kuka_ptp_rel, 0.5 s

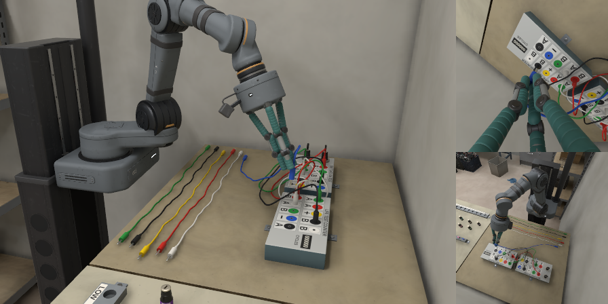R joints -20 50 7 101 -6 52 -128, 599 -148 998, 44 -16 -88, -88 14 -46, 8. Torso joints 640. Base. Camera 670 -971 1340, -23 90 -36, 97 25 1

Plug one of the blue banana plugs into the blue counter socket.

PTP_REL {A1 -0.88, A2 2.17, A3 0.05, A4 4.49, A5 6.98, A6 -6.59, A7 -0.03}
GRIP(0.0)
SET_torso({t1 1.1})
